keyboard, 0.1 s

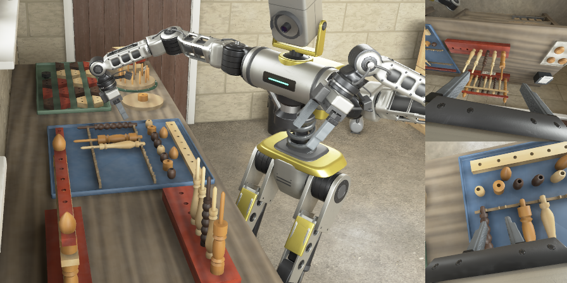R -285 829 1955, 42 90 9, 31 -5 -95, 39. L 247 522 1182, -53 85 -6, 11 0 -99, 110. Base. Camera 918, 3 43 90, 100 -6 0

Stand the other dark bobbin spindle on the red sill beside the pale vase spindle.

R> a2 f5 w9 i1 e1 l1
